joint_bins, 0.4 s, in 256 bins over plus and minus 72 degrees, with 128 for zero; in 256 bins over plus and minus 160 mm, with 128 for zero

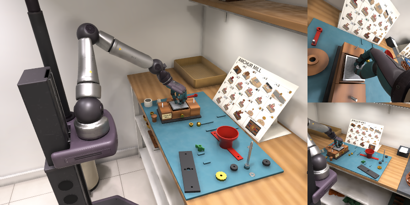R joints -77 45 -65 110 28 24 31, 518 158 97, 0 1 -100, 91 -42 0, 6, tips 15 34 124, 24 54 126, 7 56 126, -10 42 56, -22 42 51. Torso joints 687. Base. Camera 113 -862 748, 22 83 -51, 96 -28 -5

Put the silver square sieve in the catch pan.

129 129 129 129 128 127 128 0 129 127 129 128 128 128 128 127 127 128 129 127 128 128 128 128 128 128 128
